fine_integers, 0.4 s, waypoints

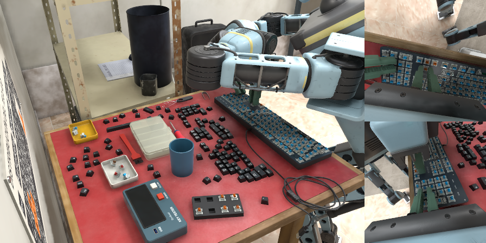R 403 51 788, -59 45 -67, 57 82 5, 10. L 336 98 788, 3 3 -100, -82 57 0, 12. Base. Camera 69 1089 1346, 41 -73 -54, -88 -48 -2
40250,5064,78845,-6738,-22372,-3701,1043,33586,9759,78837,-14298,27504,250,1190,0,0,0

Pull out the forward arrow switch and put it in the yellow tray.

40241,5079,77856,-6806,-22502,-3624,978,33807,9063,79593,-14288,27513,256,979,4,5,1
